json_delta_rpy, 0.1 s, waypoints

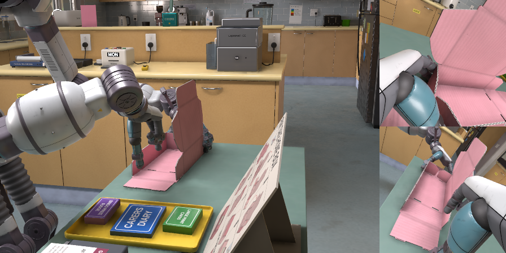R 555 -211 891, 4 15 -99, 30 94 15, 53, tips 21 8 153, 21 109 155, 8 54 93. L 599 128 808, -16 -83 -54, -98 19 -2, 119, tips 21 19 148, 30 -136 147, 7 -136 153. Base. Camera 820 -1329 1269, -13 96 -26, 99 13 -2

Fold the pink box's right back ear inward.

{"right": {"position": {"x": 1.9, "y": 0.7, "z": 0.3}, "rotation": {"roll": -0.7, "pitch": -0.4, "yaw": 3.3}, "thumb": {"thumb_x": 0.1, "thumb_y": 0.2, "thumb_z": 0.0}, "index": {"index_x": 0.1, "index_y": -0.2, "index_z": 0.0}, "middle": {"middle_x": 1.0, "middle_y": -0.2, "middle_z": -0.1}}, "left": {"position": {"x": 0.4, "y": -0.7, "z": -3.2}, "rotation": {"roll": 0.3, "pitch": 0.5, "yaw": 0.1}, "thumb": {"thumb_x": -2.5, "thumb_y": -11.3, "thumb_z": 1.9}, "index": {"index_x": -0.6, "index_y": 9.8, "index_z": 2.9}, "middle": {"middle_x": -1.6, "middle_y": 16.3, "middle_z": 2.3}}, "base": {"forward": 0.4, "left": 0.0, "turn_left": 0.0}}
